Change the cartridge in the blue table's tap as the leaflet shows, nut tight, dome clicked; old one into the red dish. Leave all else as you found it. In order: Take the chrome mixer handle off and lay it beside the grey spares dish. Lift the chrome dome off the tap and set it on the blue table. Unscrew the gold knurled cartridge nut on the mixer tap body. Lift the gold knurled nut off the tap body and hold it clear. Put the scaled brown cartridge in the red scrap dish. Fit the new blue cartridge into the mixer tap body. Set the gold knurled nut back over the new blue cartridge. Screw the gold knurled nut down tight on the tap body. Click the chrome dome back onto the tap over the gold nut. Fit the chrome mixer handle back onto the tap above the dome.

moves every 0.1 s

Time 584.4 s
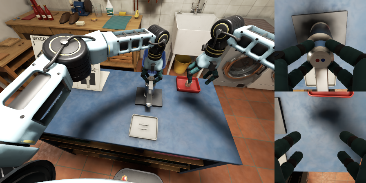C551 R570593344500600500599500489058t518463631i519537631m481537631r481462631e603545275 L517605354499600500598501480015t520515628i519484629m481483630r481518630e456543309 E509551

L499505499
L499505499500499500500
L499505499
hold
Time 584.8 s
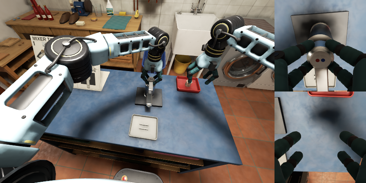C551 R570593344500600500599500489058t518463631i519537631m481537631r481462631e603545275 L517607355499600499598501481015t520515628i519484629m481483630r481518630e456544309 E509551

hold
L499500499i500538474m500540473r500460473
Lt499483492i500531482m500533481r500467481
Lt499500500i500509496m500510495r500489495
Lt499516503i500487502m500488501r500512501
Lt498519503i500482502m500483501r500516501
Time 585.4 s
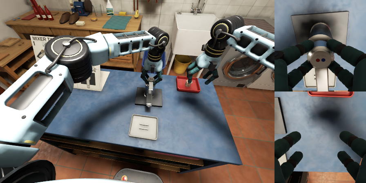C551 R570593344500600500599500489058t518463631i519537631m481537631r481462631e603545275 L517607355499600499598501481021t520519629i519482630m481481630r481520630e456544309 E509551

L499499499t499519502i500480501m500481501r500518501
L499492499t499508500i500488500m500489500r500511500
L498483498t500502500i500496500m500496500r500504500
L498472498t500499500m500501500r500499500
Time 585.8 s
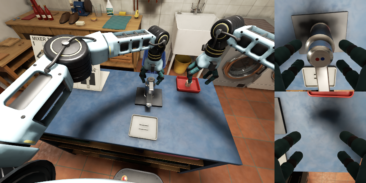C551 R570593343500600500599500489058t518463631i519537631m481537631r481462631e603545274 L517605354499600499598501481055t519536631i519464631m481465631r481536631e456543309 E509551

L497463498t500499500i500501500m500501500
L491455495t500499500i500501500r500499500e493475496
L482453491e481472497
L467464484
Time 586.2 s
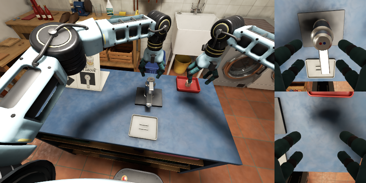C551 R570593343500600500599500489058t518463631i519537631m481537631r481462631e603545274 L516594354499600500598501481053t519535631i519465631m481465631r481534631e453535308 E509551

L454479477
L444492473
L441497472
L440499471499499500500
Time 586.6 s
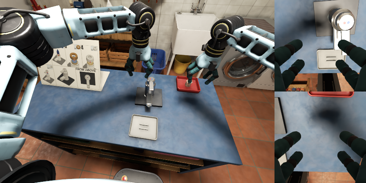C551 R570593343500600500599500489058t518463631i519537631m481537631r481462631e604545274 L499586346499600501598501481053t519534631i519465631m481465631r481534631e433529307 E509551

L441500471
L443500472
L446501473
L456500478
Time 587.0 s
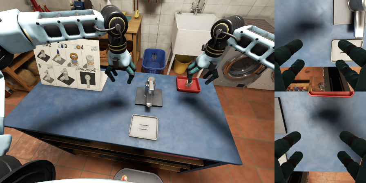C551 R570593344500600500599500489058t518463631i519537631m481537631r481462631e604545275 L480586337500600501598500482053t519534631i519465631m481465631r481534631e412530301 E509551

L468501484
L482500491
hold
hold
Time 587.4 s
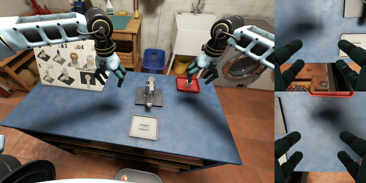C551 R570593344500600500599500489058t518463631i519537631m481537631r481462631e604545275 L472586333500600500598500482053t519534631i519465631m481465631r481534631e405531297 E509551

hold
L500500498
hold
hold
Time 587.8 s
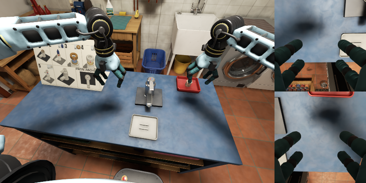C551 R570593344500600500599500489058t518463631i519537631m481537631r481462631e604545275 L472586333499600500598501482053t519534631i519465631m481465631r481534631e405531297 E509551

hold
hold
hold
hold
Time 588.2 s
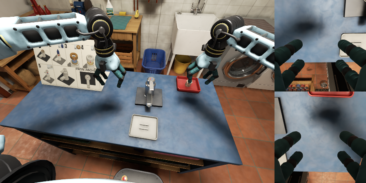C551 R570593344500600500599500489058t518463631i519537631m481537631r481462631e604545275 L472587333499600500598501482053t519534631i519465631m481465631r481534631e405531297 E509551

hold
hold
hold
hold
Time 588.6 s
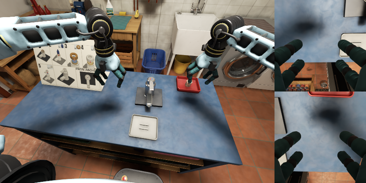C551 R570593344500600500599500489058t518463631i519537631m481537631r481462631e604545275 L472587333499600500598501482053t519534631i519465631m481465631r481534631e405531297 E509551

done
